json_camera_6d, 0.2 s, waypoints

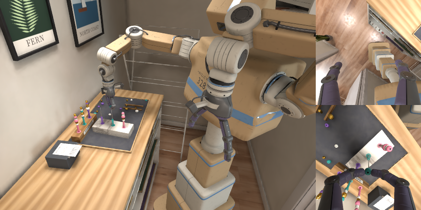R -267 16 1114, -4 84 54, 52 48 -71, 11, tips 0 -15 130, 0 13 130. L 138 92 540, -3 84 54, -49 -49 72, 126, tips 0 75 146, 0 -74 147. Base. Camera 806, 4 -84 -54
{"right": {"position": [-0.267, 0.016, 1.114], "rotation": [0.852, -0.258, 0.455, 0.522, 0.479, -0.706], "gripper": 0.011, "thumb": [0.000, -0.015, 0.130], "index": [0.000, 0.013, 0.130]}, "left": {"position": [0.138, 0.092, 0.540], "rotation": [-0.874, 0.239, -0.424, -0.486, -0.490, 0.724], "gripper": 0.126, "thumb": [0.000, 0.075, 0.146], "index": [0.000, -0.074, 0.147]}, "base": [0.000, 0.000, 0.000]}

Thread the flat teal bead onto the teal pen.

{"right": {"position": [-0.267, 0.016, 1.114], "rotation": [0.852, -0.258, 0.455, 0.522, 0.479, -0.705], "gripper": 0.000, "thumb": [0.000, -0.013, 0.129], "index": [0.000, 0.009, 0.129]}, "left": {"position": [0.139, 0.091, 0.540], "rotation": [-0.873, 0.238, -0.425, -0.486, -0.490, 0.724], "gripper": 0.126, "thumb": [0.000, 0.075, 0.146], "index": [0.000, -0.074, 0.147]}, "base": [0.000, 0.000, 0.000]}
